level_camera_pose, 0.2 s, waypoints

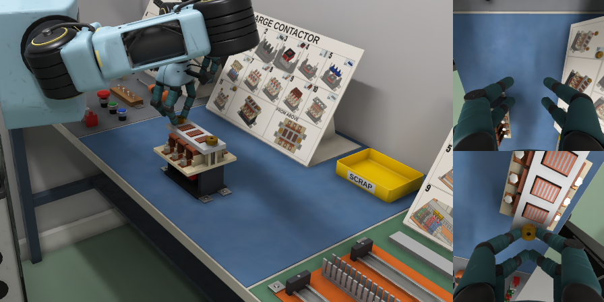R -107 543 1201, -8 100 4, -53 -1 -85, 17, tips 19 -16 130, 19 17 130, -19 6 126, -19 -4 126. L -64 520 1371, 0 100 0, 81 0 59, 45, tips 19 31 131, 19 -30 131, -19 -30 131, -19 30 131. Base. Camera 681, 1 47 88, 100 -3 0
R473636550492600504447499415017t500500500i500500500m500500500r500500500 L484630593500600500581500559045t500500500i500500500m500500500r500500500 B500500500

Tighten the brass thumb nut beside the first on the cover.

R475636551496600507416500445003t500525487i500463478m500478485r500522485 L484630593500600500581500559044 B501500500
